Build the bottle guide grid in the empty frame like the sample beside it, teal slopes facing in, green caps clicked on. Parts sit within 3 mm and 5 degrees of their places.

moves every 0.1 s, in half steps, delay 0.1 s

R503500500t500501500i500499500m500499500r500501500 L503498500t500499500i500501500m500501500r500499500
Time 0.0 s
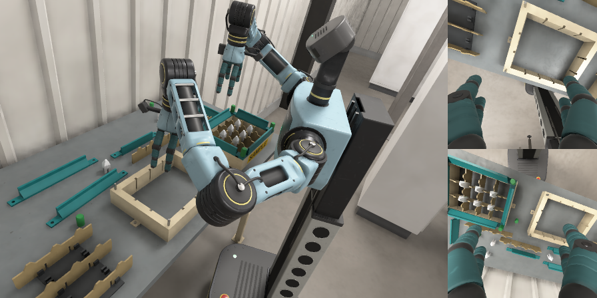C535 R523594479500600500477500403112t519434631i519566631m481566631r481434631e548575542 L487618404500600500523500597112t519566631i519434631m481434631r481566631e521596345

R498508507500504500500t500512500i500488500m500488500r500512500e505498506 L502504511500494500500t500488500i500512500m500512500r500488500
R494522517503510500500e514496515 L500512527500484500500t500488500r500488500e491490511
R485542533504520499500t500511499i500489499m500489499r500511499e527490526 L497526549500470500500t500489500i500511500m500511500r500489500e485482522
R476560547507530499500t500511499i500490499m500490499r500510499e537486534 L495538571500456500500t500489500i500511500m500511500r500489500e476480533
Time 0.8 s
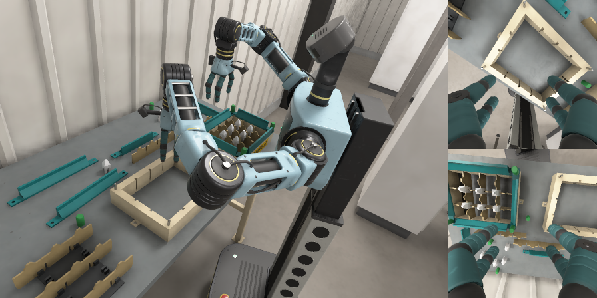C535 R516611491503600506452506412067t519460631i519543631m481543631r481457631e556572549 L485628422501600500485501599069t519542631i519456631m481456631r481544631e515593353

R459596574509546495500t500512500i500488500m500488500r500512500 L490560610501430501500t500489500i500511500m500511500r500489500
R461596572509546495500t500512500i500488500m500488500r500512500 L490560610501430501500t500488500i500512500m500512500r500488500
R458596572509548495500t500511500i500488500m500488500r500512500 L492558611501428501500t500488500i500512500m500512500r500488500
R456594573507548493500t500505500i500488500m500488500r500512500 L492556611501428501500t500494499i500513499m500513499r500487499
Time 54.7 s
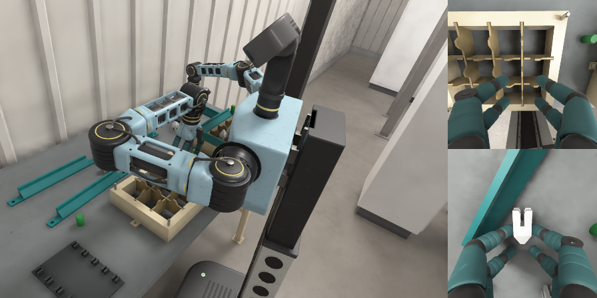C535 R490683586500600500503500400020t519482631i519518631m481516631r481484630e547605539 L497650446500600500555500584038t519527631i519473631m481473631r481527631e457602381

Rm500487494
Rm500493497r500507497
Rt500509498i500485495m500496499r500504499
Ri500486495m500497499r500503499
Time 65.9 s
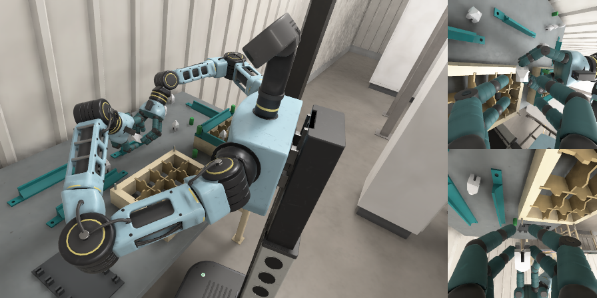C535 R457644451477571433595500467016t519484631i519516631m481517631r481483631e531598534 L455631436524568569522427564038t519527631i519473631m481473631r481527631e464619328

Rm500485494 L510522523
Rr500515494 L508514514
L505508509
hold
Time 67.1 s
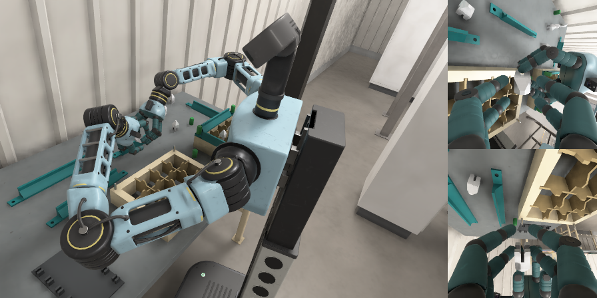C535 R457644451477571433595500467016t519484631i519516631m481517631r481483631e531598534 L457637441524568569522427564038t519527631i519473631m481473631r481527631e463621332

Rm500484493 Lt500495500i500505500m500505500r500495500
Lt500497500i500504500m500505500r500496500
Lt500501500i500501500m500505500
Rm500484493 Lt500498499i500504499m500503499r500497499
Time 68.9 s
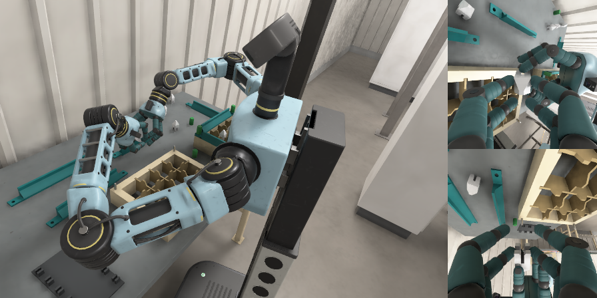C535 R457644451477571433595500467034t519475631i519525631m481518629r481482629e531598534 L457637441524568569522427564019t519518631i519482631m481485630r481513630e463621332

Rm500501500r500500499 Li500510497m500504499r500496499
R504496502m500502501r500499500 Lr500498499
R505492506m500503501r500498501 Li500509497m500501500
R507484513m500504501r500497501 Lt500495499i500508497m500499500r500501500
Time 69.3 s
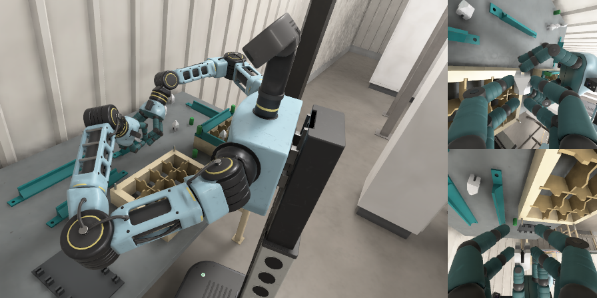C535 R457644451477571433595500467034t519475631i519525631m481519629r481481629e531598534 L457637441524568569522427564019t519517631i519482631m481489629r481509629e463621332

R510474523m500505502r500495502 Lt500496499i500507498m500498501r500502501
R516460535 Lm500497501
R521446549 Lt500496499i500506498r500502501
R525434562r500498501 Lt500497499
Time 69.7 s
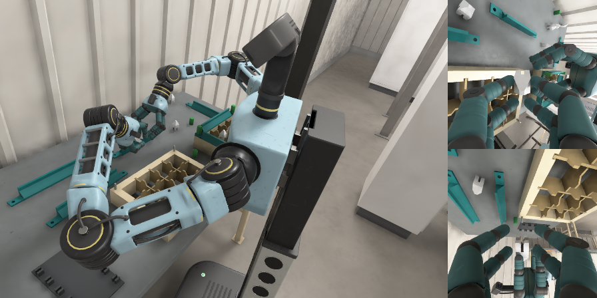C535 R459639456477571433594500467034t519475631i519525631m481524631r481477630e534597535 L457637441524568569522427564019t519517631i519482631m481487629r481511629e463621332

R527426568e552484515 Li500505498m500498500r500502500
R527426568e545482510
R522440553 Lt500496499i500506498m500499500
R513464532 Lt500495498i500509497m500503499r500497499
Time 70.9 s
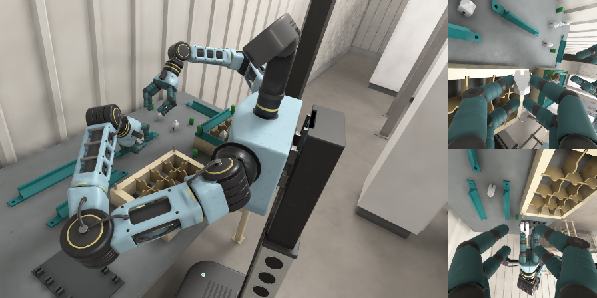C535 R464625472476572435594500466037t519473631i519526631m481527631r481474631e547594539 L459638440524571567524429567019t519517631i519482631m481489628r481509628e462621332

R516552578526514490500 L575542474458512517500i500505498m500496501r500504501
R519560591529516487500 L585548471453514519500t500498499i500504499r500504501
R520566598532518484500 L590548468450516522500t500497499i500506498r500501500
R520568601533518483500e518504502 L593548468448516524500t500495499i500508498m500502500r500498500
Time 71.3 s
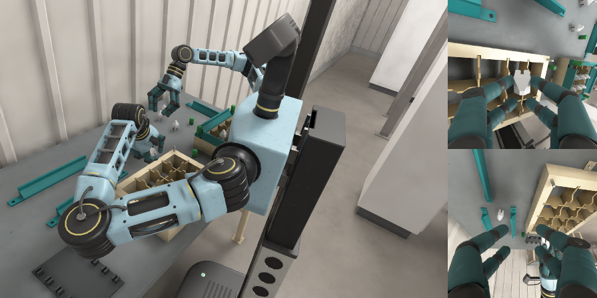C535 R467635487477582448591500459038t519473631i519527631m481527631r481473631e551596540 L472646436520587546535450579020t519517631i519482631m481485630r481513630e460619336

R519568603535518481500e515502502 L596544468450516525500t500493498i500511496m500505498r500494498
R520566604535518481500e508498500 L596536468450516525500i500512496m500506498r500494498
R522560606536518480500e500502500 L590532468452516525500t500494498i500510497m500503499r500497499
R522554608535518479500e497502500 L577530472459514524500t500495498i500508497m500499500r500501500
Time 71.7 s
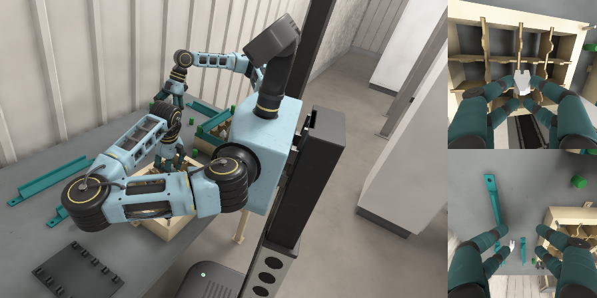C535 R470647505481593468586499449038t519473631i519527631m481527631r481473631e555596540 L488654430509598516548482586018t519517631i519482631m481489628r481508628e456616349

R521546611536520477500 L559532478470510517500t500496499i500506498m500496501r500504501
R521534614535520476500 L536534486483506511500t500497499i500505499m500495502r500505502
R519532605533520477500 L517528492
R515538587528516480500 Lt500496499i500508498m500500501r500501500
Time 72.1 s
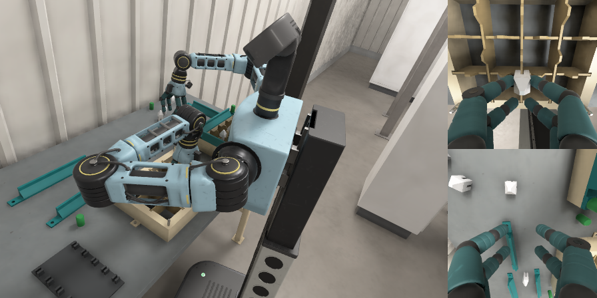C535 R474655526492599488580499439038t519473631i519527631m481527631r481473631e554597540 L497660426499600499553502585019t519517631i519482631m481486629r481512629e455614364

R512544560520512484500 Lm500501500r500499500
R507544531
R504532513 Li500506498r500500501
R503518503 Lt500497499i500505498m500499500r500501500
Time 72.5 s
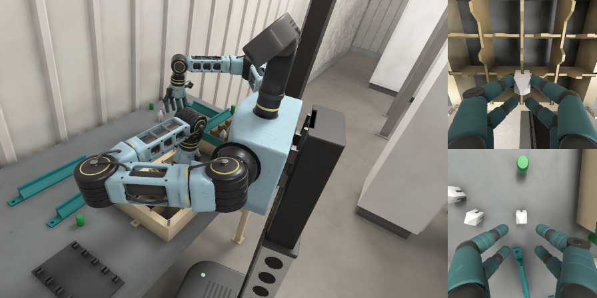C535 R475662537500600499575499434038t519473631i519527631m481527631r481473631e552598540 L497661426499600498554502584019t519517631i519482631m481486630r481511629e455615365

Lm500498500r500502500
Lt500498500i500504499m500497501r500503501
Lt500498499
L500500497t500496499i500506499m500501500r500499500
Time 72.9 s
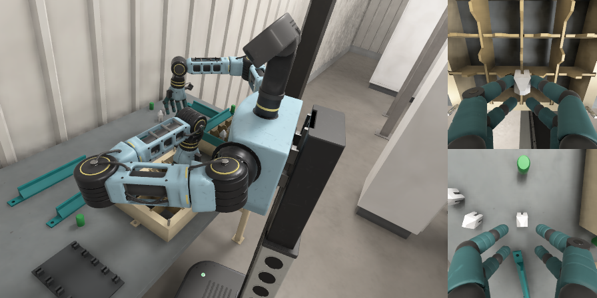C535 R475664537500600499575500434038t519473631i519527631m481527631r481473631e551599540 L498661426499600498554502584020t519518631i519482631m481484630r481514630e455615365

Li500506498
hold
R499496496 L499500496t500497499m500500499r500500499
Li500504499m500499500r500501500
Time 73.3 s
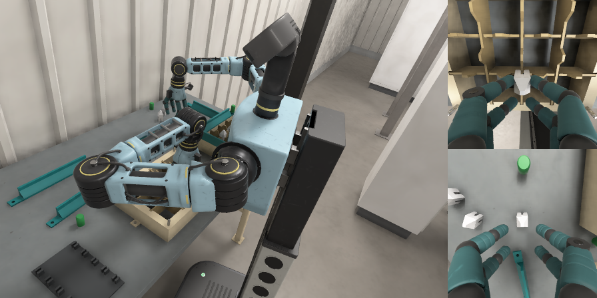C535 R475664537500600500575500434038t519473631i519527631m481527631r481473631e551599540 L497661426499600498554502584019t519517631i519482631m481485630r481513630e455615365

Lt500498499m500498500r500502500
Lt500497499i500505498m500499500r500500501
Lt500496499i500507498m500502500r500498500
Lt500494498i500510497m500505499r500495499
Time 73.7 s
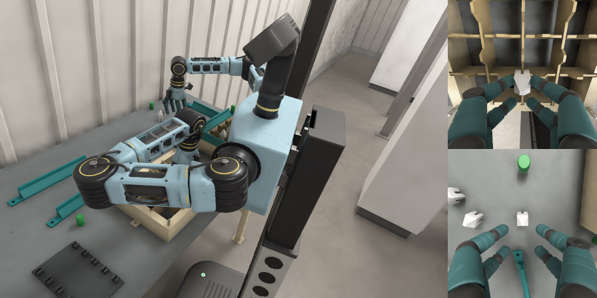C535 R475664537500600500575500434038t519473631i519527631m481527631r481473631e551599540 L497661426499600498554502584019t519518631i519482631m481484630r481514630e455615364

R503502497 Lr500495498
R502516496 L500504497499500496500i500509497r500497499
R502534496 L500510497499500493500t500495499i500507498m500499500r500501500
R502556496503498500500e487508498 L500518497t500496499i500506498m500498500r500503500
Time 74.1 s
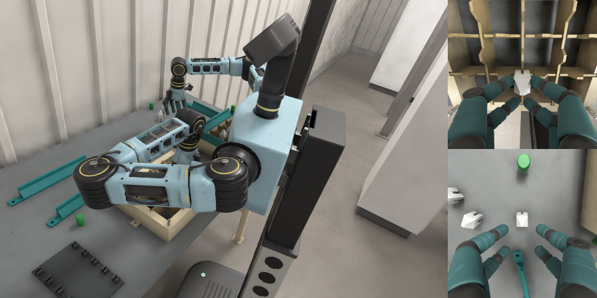C535 R475665537500600500575500434038t519473631i519527631m481527631r481473631e551599540 L497662426501600498554501584019t519517631i519482631m481488629r481509629e455615364

R502568496t500506500i500494500m500494500r500505500e485508498 L502522496t500497499i500505499m500496501r500504501
R503560497t500511500i500490500m500490500e489512500 L502524496i500504499r500504501
R503544497t500505500i500495500m500495500r500505500e490510498 L502526496i500505499r500502501
R503524497t500505500i500495500m500495500r500505500 L501522499t500495499i500507498m500501500r500499500
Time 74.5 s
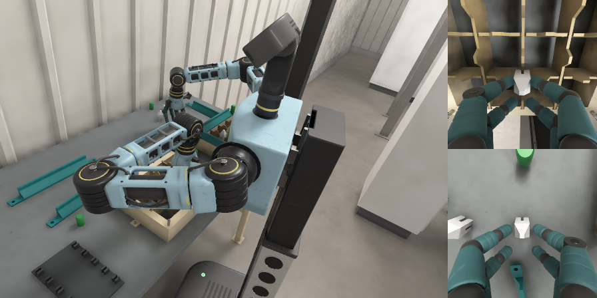C535 R475676537500600501576500435024t519480631i519521631m481521631r481477631e549600540 L497666426503600498554501584019t519517631i519482631m481485630r481513630e455618363

Ri500497500m500497500r500505500 L501516499i500509497m500503499r500497499
Rt500502499m500497499r500503499
Rt500505498i500491497m500491497r500508497 Li500508498m500501500
Rt500510496i500485494m500486494r500513494 L500502497t500497499i500506498m500499500r500501500
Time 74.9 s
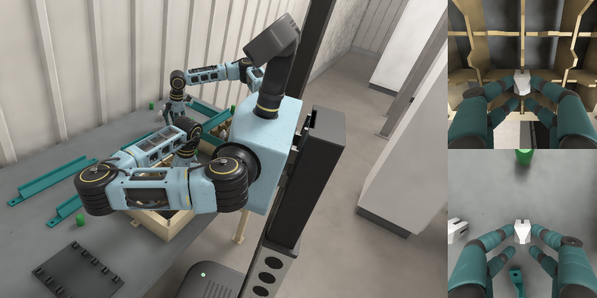C535 R475678536500600501576500435020t519482631i519519631m481517631r481482631e549601540 L497668426503600498554501584018t519517631i519482631m481487629r481511629e456619362

Rt500511496i500483493m500485494r500515494 Li500505499m500497501r500503501
Rt500512496i500483493m500489495 Lt500498499i500504499m500497501
Rm500494498r500505498 Li500503500
R500488497t500510497i500484494m500496499r500503499 Lt500499500i500501500m500501500r500499500
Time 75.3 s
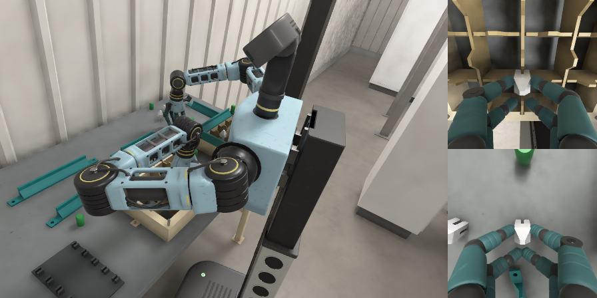C535 R475679536500600501576500435018t519484630i519517630m481505626r481493626e549601540 L497668426503600498554501584019t519517631i519482631m481485630r481513630e456619362

R500474497t500509498i500486495m500498500r500502500 Lt500501500i500499500m500501499r500499499
R502452493t500508498i500487496m500499500r500501501 L503498497t500503500i500496500m500498499r500502499
R503432486t500507497i500489496m500501500r500499500 L503494497t500506500i500494500m500496500r500504500
R505414468t500505498i500491497m500503501r500497501 L503486497r500504500
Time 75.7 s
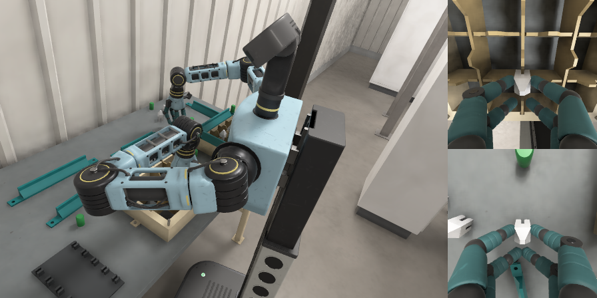C535 R475674536500600501576501435018t519483631i519518631m481506627r481492628e549600540 L497668426503600498554501584020t519518631i519482631m481484629r481513629e456619362

R508406447499498499500t500503499i500493498m500505502r500495502 L500476497
R511412421499496499500i500494498 L493464501500498500500t500504501i500495501
R513426403499494499500t500504499i500493498m500502501r500498501 L481456506500490500500t500506500i500494500m500494500r500507501
R515446390499494499500t500505499i500492498e489478497 L450466519500474500500m500493501r500509501
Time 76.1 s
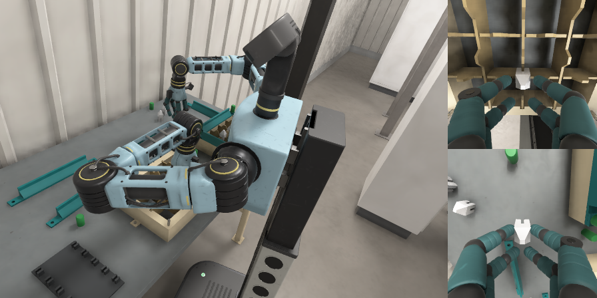C535 R477658527500600501577501436019t519483631i519518631m481510629r481488629e552597540 L496664426503600498553500585031t519523631i519476631m481481630r481517629e455617363

R516460382499494499500 L420482534501458501500t500503500i500497500m500493501
R516474376499494499500 L398494543501446501500i500499500r500505501
R516484373499494499500i500493498 L391498544501444501500r500503501
R519492373499492499500t500503499i500494498m500502500r500498500 L389500545501442504500r500502501
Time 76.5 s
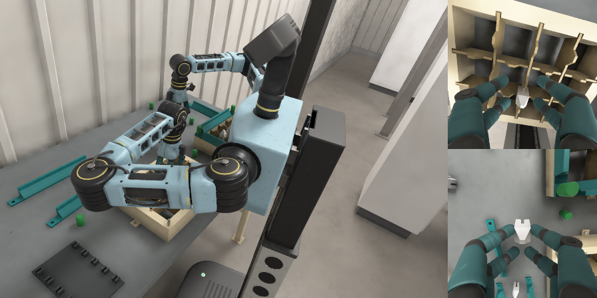C535 R479652507500600501579501439019t519483631i519518631m481510629r481488629e549594539 L483660432503600498530501595039t519528631i519473631m481474631r481525630e455615362

R520496372i500495498e445482485 L389500545501442504500
R520500372497492500500t500502499i500496499m500503501r500497501e436480478 L391500547501442504500m500499500r500501500
R519500370t500503499i500495498m500501500r500499500e427480472 L392498546501442504500
R517504372497492500500t500505498i500492497m500498499r500502499e422482466 L392500546501442504500
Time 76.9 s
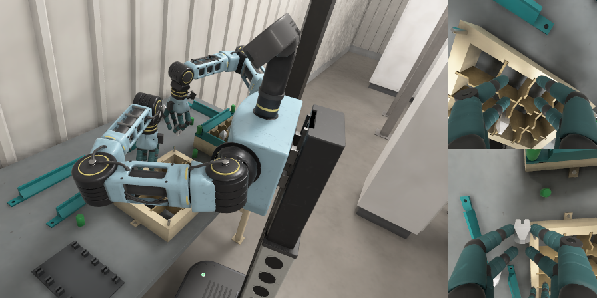C535 R482651485500600501581501442020t519482631i519518631m481512629r481486630e540591537 L463660440503600499496501600039t519528631i519473631m481473631r481527631e454614364

R519508373t500507498i500490496m500495498r500505498e417482457 L391502544501442504500
R519514373496494498500i500489496m500494498r500506498 L389504545501442504500
R519520376496494498500t500508497i500488495m500495498r500506498 L392504546501444504500
R518530390497494500500i500488496m500497499r500503499 L402508542501448504500
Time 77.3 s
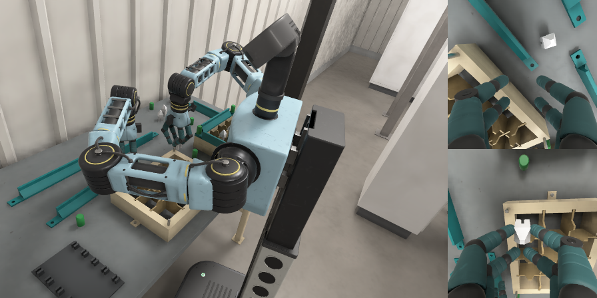C535 R485653463500600501583500445018t519483631i519517631m481508628r481490628e526587529 L444661448502600499462502592039t519528631i519473631m481473631r481527631e455612372

R515536410497494500500t500507498i500490497m500500501r500500501 L418510535501456504500
R511538438t500506498m500501501r500498501 L440514526500466506500
R507534463t500505499i500491497m500502501 L460514518500478506500
R505524482t500504499i500492498m500503501r500497501 L478510509501488504500
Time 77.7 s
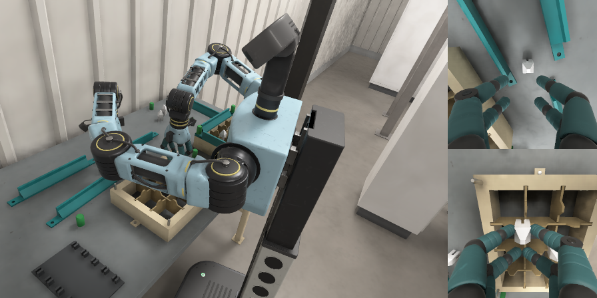C535 R487659449500600500585500447018t519483631i519518631m481507628r481491628e513589520 L429663454502600499440502580039t519528631i519473631m481473631r481527631e458611383

Ri500493498m500503501r500497501
Rt500504499i500494498m500503501r500497501
Rt500503499m500503501r500497501
hold
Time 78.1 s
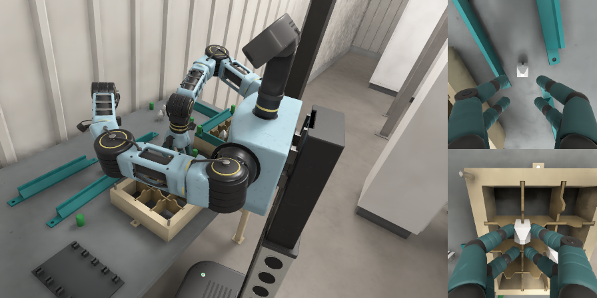C535 R488661448500600499585499447019t519483631i519518631m481510629r481488629e512590519 L427664455501600500437501578039t519528631i519473631m481473631r481527631e459611385

Rm500501500r500499500
Rt500505499i500493498m500499500r500501500
Rt500506498i500491497m500497499r500503499
R503500500 L504498499
hold
Rt500504499i500492498m500501500r500499500
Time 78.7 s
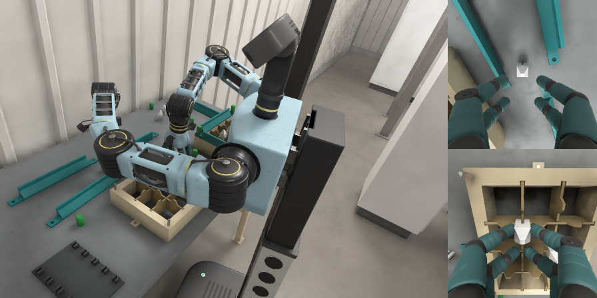C535 R488661448500600499585499447019t519483631i519518631m481510629r481489629e512590519 L428664455500600500437500578039t519528631i519473631m481473631r481527631e459611385

Ri500493498
hold
Ri500494498r500499501
R501502499t500504499m500501500r500499500 L501508499
R502508496500500503500i500493498 L501524499500498503500
R502516496498498504500 L500546497
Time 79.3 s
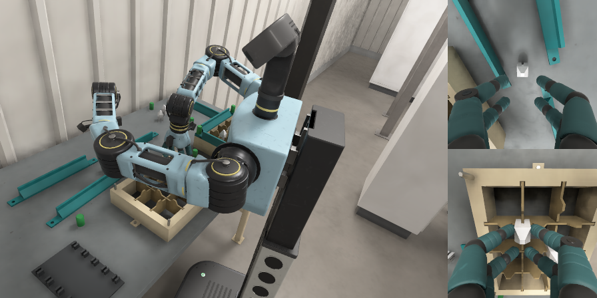C535 R488661448500600499585499447019t519483631i519518631m481511629r481487629e512590519 L428664455500600500437500578039t519528631i519473631m481473631r481527631e459611385

R502520496 L500564497
R501524499i500492498m500499500r500501500 L501566499t500489500i500511500m500510500r500490500
R501526499t500505498i500492497 L503554497t500496499i500506499m500505499r500495499
R501524499m500498499r500502499 L503536497t500496500i500504500m500503500r500497500
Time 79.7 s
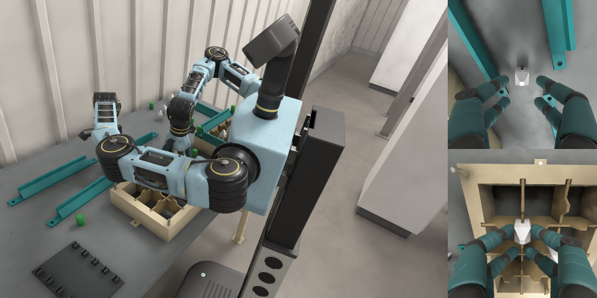C535 R488665448499600499586500448019t519483631i519518631m481511629r481487629e512592519 L427674455500600500436500577034t519525631i519475631m481475631r481525631e460615386

R501518499m500499500r500501500 Lt500495500i500505500m500504500r500495500
R501512499e497498497 Lt500496500r500496500
Rt500506498i500490496m500498499r500502499e499496499 Lt500496500m500504500r500496500
Rm500497499r500503499 Lt500497499i500505498m500503499r500497499
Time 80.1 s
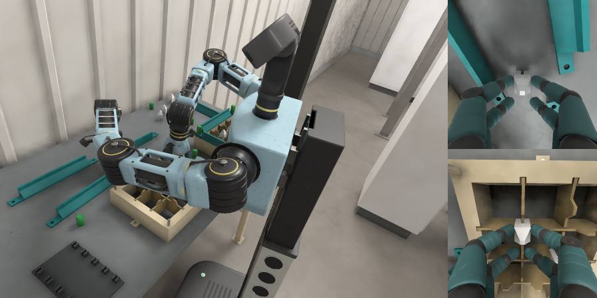C535 R488668448499600499586500448019t519483631i519518631m481510629r481488629e511594519 L428679455499600500436500577021t519518631i519481631m481481631r481519631e460617386

Ri500490497m500498499r500502499 Lt500493498i500511496m500509497r500491497
Lt500489496i500517493m500514494r500485494
Li500516494m500512495r500488495
Rt500503499i500495499 L501492499m500507497r500493497
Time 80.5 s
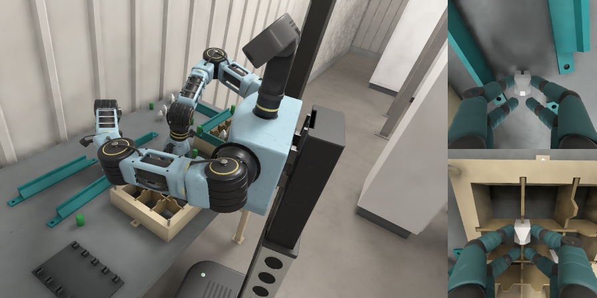C535 R488669448499600499586501448018t519483631i519517630m481509628r481490628e511593518 L428679455499600500436500577018t519517631i519483631m481489628r481510628e460617386

Rt500499500i500500499m500499500 L501482499t500491497i500514495m500501500r500499500
R501498499t500498500i500502500m500502500r500498500 L503464497t500492498i500512496m500499501r500501501
R501496499t500496500i500504500m500505500r500495500 L504444496t500493498i500511496m500498501r500502501
R501488499t500496500 L513424491500498500500t500494498i500510497m500498501r500502501
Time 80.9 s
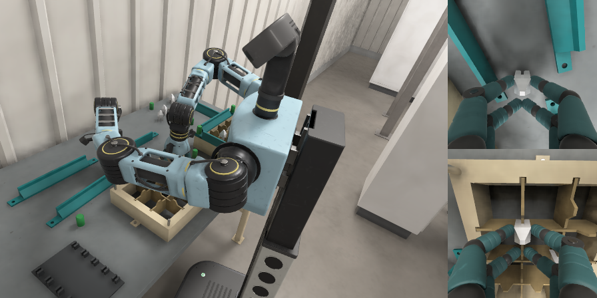C535 R488669448499600499586501448021t519482631i519519630m481509628r481490628e511593518 L428676455499600500437500577018t519517631i519483631m481492627r481507627e460616385

R501478499 L526406481500496500500i500508498m500497502r500503502
R500464503500502500500t500497500 L546408468501492499500t500495499i500507498m500496502r500504502
R498448510m500505501r500496501 L568422453500486497500t500496499
R490446536500506500500t500495500i500505500m500511502r500490502 L586446442500482497500t500497499i500507498m500497501r500503501
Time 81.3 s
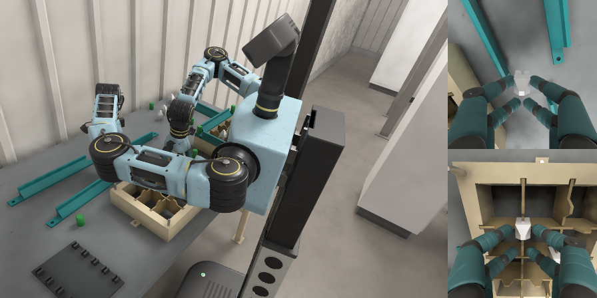C535 R488665448498600498585500448027t519478630i519522631m481514628r481485628e512592519 L431662453499600500435499576019t519517631i519482631m481489629r481510629e457610380

R479458571500512500500t500495501m500511503r500489503 L597472434499480499500t500497499i500505498m500497501r500503501
R471478604501518499500m500509502 L602490430499480499500i500505499m500496501r500504501
R466490619501520499500r500495501 L604498430499480496500m500498500r500502500
R466498625501520499500e572506545 L603500432499480496500i500507498m500500499
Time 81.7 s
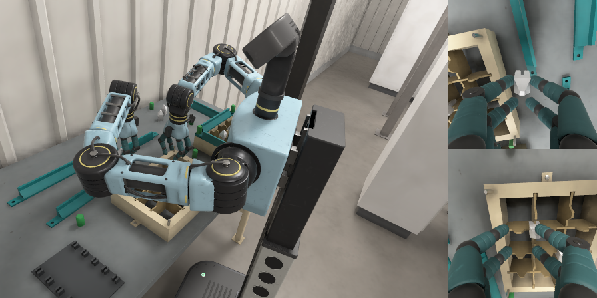C535 R484658458498600498582500443036t519473631i519526631m481524631r481476631e520590526 L447655442498600501427498568019t519517631i519482631m481486630r481513630e454610366

R464500623503520500500 L603504429499480496500t500495499i500508497m500502499r500498499
R464500623503520500500m500501500 L596510433499480496500t500494498i500510497m500504499r500496499
R464498623503522500500 L586520439499482496500i500511497m500504499r500495499
R463500625503522500500 L565528456497486497500i500510497r500497499
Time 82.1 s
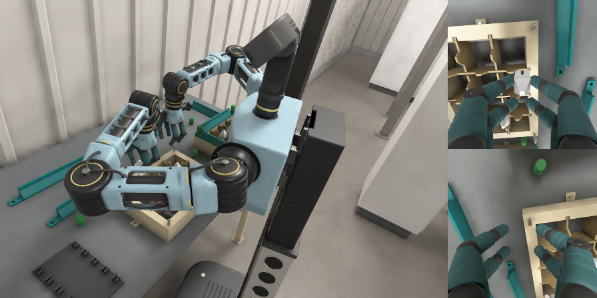C535 R477657480499600498575500433037t519473631i519527631m481526631r481473631e532591534 L464655431498600502419498559019t519517631i519482631m481487629r481513629e454613355

R463500625503520500500 L542532472497492497500i500509497m500501500r500499500
R463502625503520500500 L523526487t500496499i500507498m500498501r500502501
R464502626503520500500e513504505 L510516493t500497499i500506498m500497501r500503501
R466500625504520499500e504502502 Li500505498m500496501r500504501
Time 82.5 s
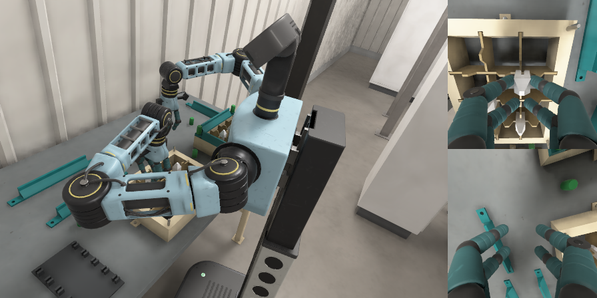C535 R471657502499600498566499425037t519473631i519527631m481527631r481473631e539594537 L473660425499600501415499553019t519517631i519482631m481489629r481510629e455616351

R464498623503520500500e496498498 Lt500498499i500504498m500496501r500504501
R464500623503522500500 Lt500497499i500505498
R463500625503522500500 Lt500495499i500508498m500502500r500498500
R463502625503522500500 Lt500492498i500512496m500507498r500493498
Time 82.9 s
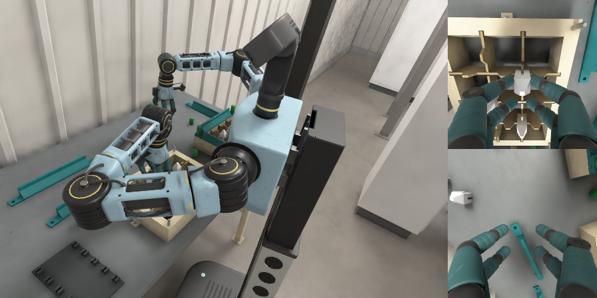C535 R464657523500600498556499417037t519473631i519527631m481527631r481473631e539594537 L473661425500600501415500553020t519518631i519482631m481485630r481514630e455616351

R463502622503520500500 Lt500492497i500513495m500508497r500492497
R466510613503518500500 Lt500493498i500512496m500504498r500496498
R472518599504516502500 Lt500495498i500509497m500499500r500501500
R477528576506512500500 Lt500497499i500507498m500495502r500505502
